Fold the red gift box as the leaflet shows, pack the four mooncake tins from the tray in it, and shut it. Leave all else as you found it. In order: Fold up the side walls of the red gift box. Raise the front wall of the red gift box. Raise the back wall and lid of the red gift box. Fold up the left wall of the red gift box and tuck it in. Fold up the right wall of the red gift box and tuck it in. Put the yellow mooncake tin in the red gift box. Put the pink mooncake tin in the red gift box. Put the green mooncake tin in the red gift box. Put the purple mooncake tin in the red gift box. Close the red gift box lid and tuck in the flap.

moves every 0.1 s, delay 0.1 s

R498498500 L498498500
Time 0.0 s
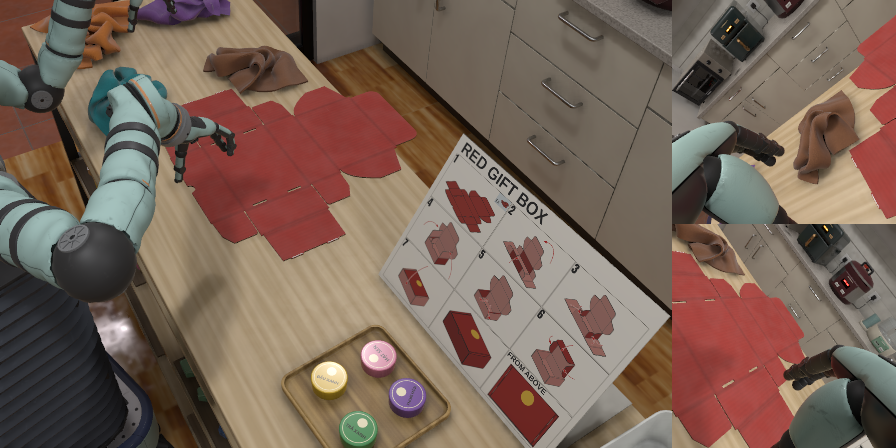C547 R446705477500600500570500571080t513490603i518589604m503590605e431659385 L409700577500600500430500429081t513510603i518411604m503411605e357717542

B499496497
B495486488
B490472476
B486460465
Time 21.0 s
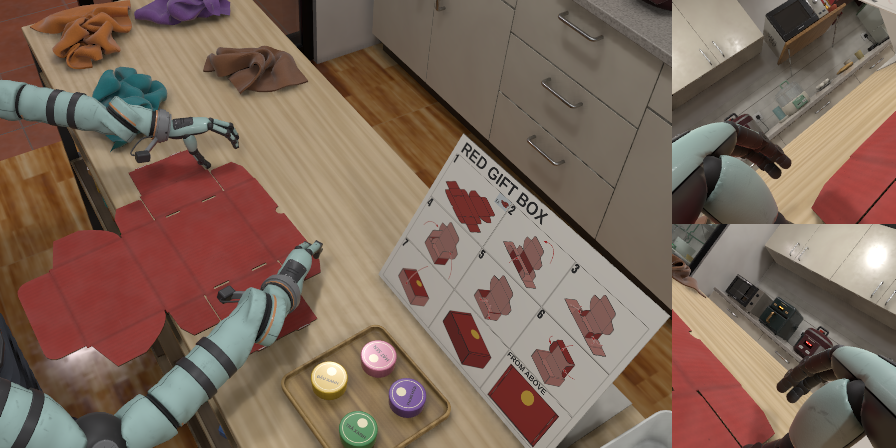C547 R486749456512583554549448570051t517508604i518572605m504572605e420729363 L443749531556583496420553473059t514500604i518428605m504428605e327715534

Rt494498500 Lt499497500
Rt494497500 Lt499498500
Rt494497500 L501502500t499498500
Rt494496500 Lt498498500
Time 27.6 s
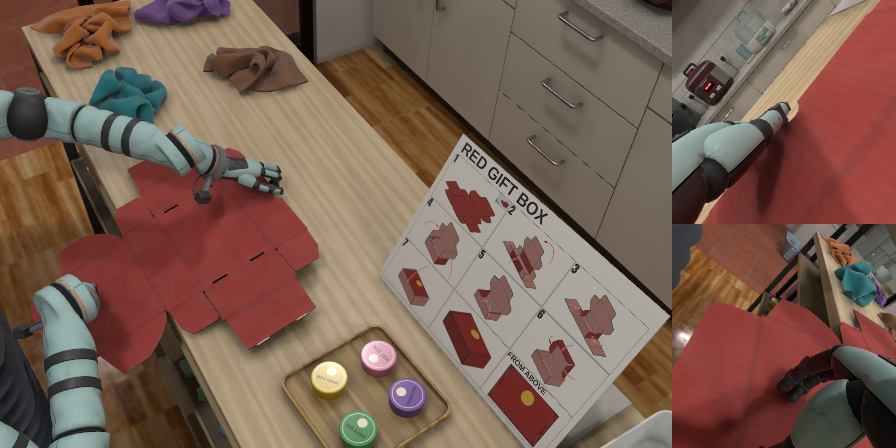C547 R395760436500600501486499599053t512506604i518572605m504572605e415730342 L462754505516598507411518459000t554420567i519432588m504429593e362708512

R504462503e520481512
R513465507499497500500e521478514 L499499500
R523476512499494500500e518480513
R534486518500492500500e515484514
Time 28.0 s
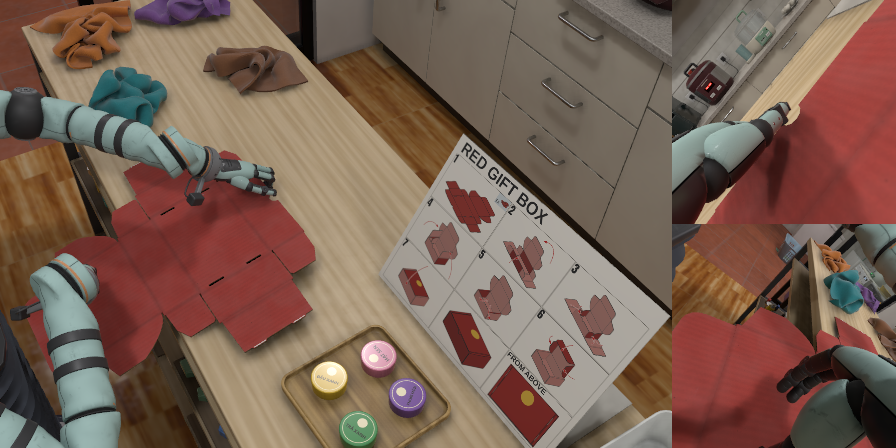C547 R397749436500600500485500599053t512506604i518572605m504572605e422723346 L459753503516598507411518458000t554420567i519432588m504429593e360709513

R543492522500490500500e513488517
R547495523500489500500e511491521
R547497523501490500500
R547498524501491499500
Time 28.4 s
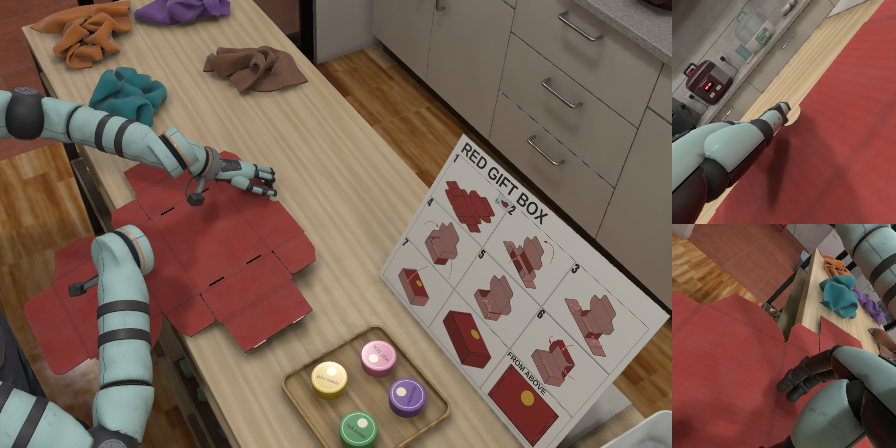C547 R417744446499600499470500595053t512506604i518572605m504572605e428717354 L460753503516598507411517459000t554420567i519432588m504429593e360709514

R547498525500492499500
R547498525500493499500
R545500526500494499500
R538510524500496498500
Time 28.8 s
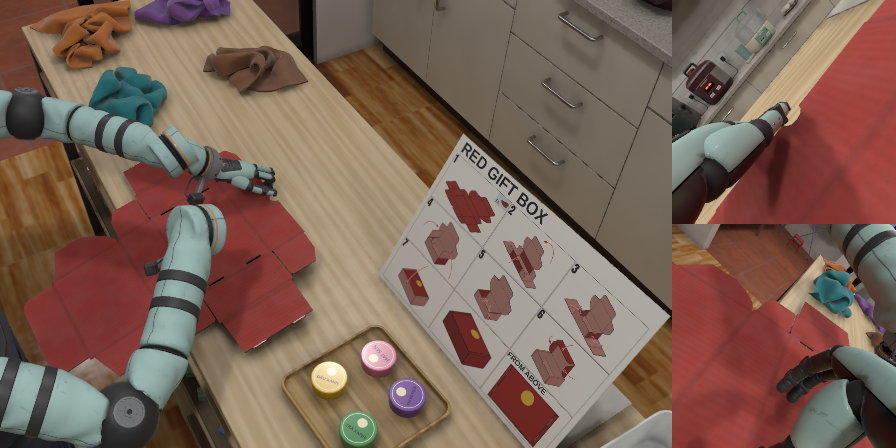C547 R438744456499600500458500591053t512506604i518572605m504572605e431713367 L460753503516598507411517459000t554420567i519432588m504429593e360709514

R529520520500497498500
R516523511
R504521503
R499514499 Li500501500
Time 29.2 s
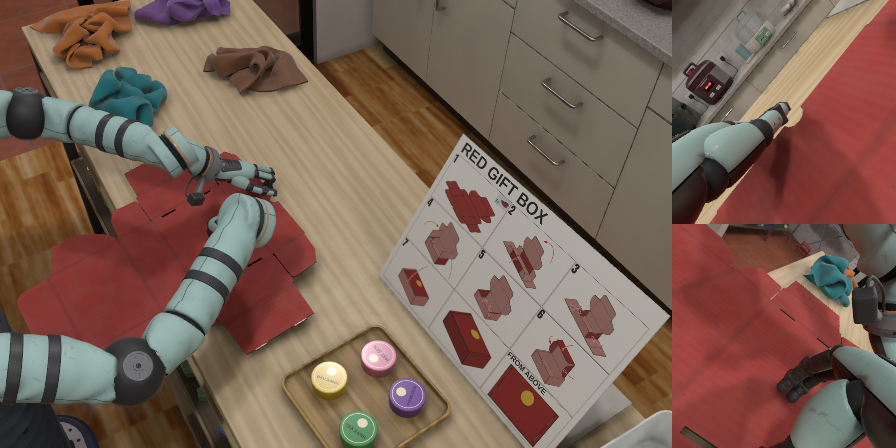C547 R452751465499600500452499588052t512506604i518572605m504571605e431712382 L460753503516599507411517458000t554420567i519432588m504429593e360709514

Li500501499
Rm499502501
R499506498t501500500
Rm499502501
